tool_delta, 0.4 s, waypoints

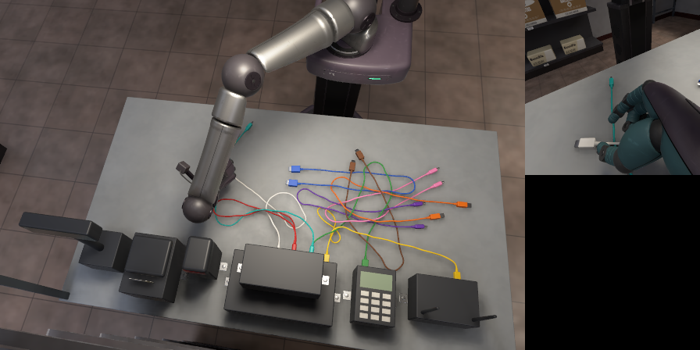R -222 1086 531, -38 70 61, 82 -5 57, 16, tips 15 25 124, 15 69 125, 6 43 74, -10 40 66, -21 39 59. Base. Camera 1950, -6 91 40, 100 7 0

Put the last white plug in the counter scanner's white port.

R500497516492499507499t500500500i500500500m500500500r500500500l500500500 B500500500
